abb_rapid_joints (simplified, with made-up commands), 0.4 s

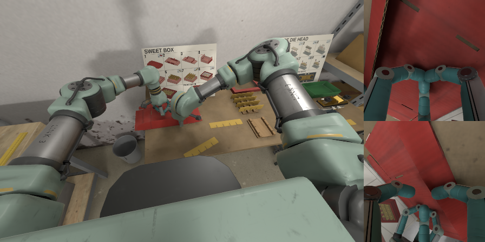R joints 97 19 -122 114 73 -79 12, 522 -71 872, 50 1 -87, -44 86 -25, 31, tips 0 -25 132, 18 11 131, -21 12 132. L joints 84 6 -104 52 132 -88 -50, 577 11 840, -14 -15 -98, 48 85 -20, 0, tips 0 8 130, 7 -3 132, -6 -3 131. Torso joints 368. Base. Head -10 53. Camera 96 -13 1394, 59 -10 -80, -17 -99 0
T_ROB_R: MoveAbsJ [96.8,19.3,-121.9,114.2,72.9,-78.8,11.7], v10, fine, tool0;
T_ROB_R: g_MoveTo 30.6;
T_ROB_R: Set_thumb [0.0,-24.7,132.3];
T_ROB_R: Set_index [18.1,10.6,130.7];
T_ROB_R: Set_middle [-21.1,11.9,132.3];
T_ROB_L: MoveAbsJ [83.6,5.5,-103.8,52.5,131.6,-88.3,-50.0], v10, fine, tool0;
T_ROB_L: g_MoveTo 0.0;
T_ROB_L: Set_thumb [0.0,8.2,129.8];
T_ROB_L: Set_index [6.7,-2.6,131.6];
T_ROB_L: Set_middle [-5.5,-3.4,131.3];
Set_torso [368.3];
Set_base [0.0,0.0,0.0];
Set_head [-9.8,53.2];

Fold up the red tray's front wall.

T_ROB_R: MoveAbsJ [97.1,19.4,-121.8,114.8,73.0,-79.2,12.2], v10, fine, tool0;
T_ROB_R: g_MoveTo 31.5;
T_ROB_R: Set_thumb [0.0,-23.9,132.0];
T_ROB_R: Set_index [19.2,11.2,132.3];
T_ROB_R: Set_middle [-21.4,12.6,132.2];
T_ROB_L: MoveAbsJ [82.1,5.1,-103.5,50.8,132.0,-88.3,-51.6], v20, fine, tool0;
T_ROB_L: g_MoveTo 12.7;
T_ROB_L: Set_thumb [0.0,-8.0,118.2];
T_ROB_L: Set_index [-15.8,10.9,107.9];
T_ROB_L: Set_middle [16.7,9.3,108.6];
Set_base [0.0,-0.1,0.0];
